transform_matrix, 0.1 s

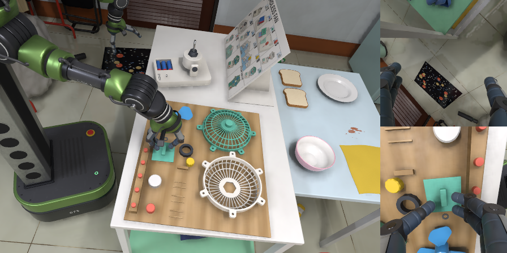R 413 -426 854, 0 1 -100, -93 37 0, 25, tips 0 -22 145, 12 21 147, -12 20 147. L 420 307 720, 37 11 -92, -89 -25 -39, 126, tips 0 75 145, 12 -74 147, -12 -74 147. Base. Camera 258 -885 1578, 28 55 -79, 94 -32 11
right matrix: -0.365 -0.931 -0.002 0.413 -0.931 0.365 0.007 -0.426 -0.005 0.004 -1.000 0.854; gripper: 0.025; thumb: 0.000 -0.022 0.145; index: 0.012 0.021 0.147; middle: -0.012 0.020 0.147
left matrix: 0.269 -0.889 0.370 0.420 -0.963 -0.248 0.106 0.307 -0.003 -0.385 -0.923 0.720; gripper: 0.126; thumb: 0.000 0.075 0.145; index: 0.012 -0.074 0.147; middle: -0.012 -0.074 0.147
base: 0.000 0.000 0.000

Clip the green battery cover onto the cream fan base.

right matrix: -0.365 -0.931 0.006 0.414 -0.931 0.365 -0.003 -0.426 0.000 -0.007 -1.000 0.837; thumb: 0.000 -0.021 0.144; index: 0.012 0.020 0.147
left matrix: 0.270 -0.889 0.371 0.420 -0.963 -0.247 0.108 0.307 -0.004 -0.386 -0.922 0.720
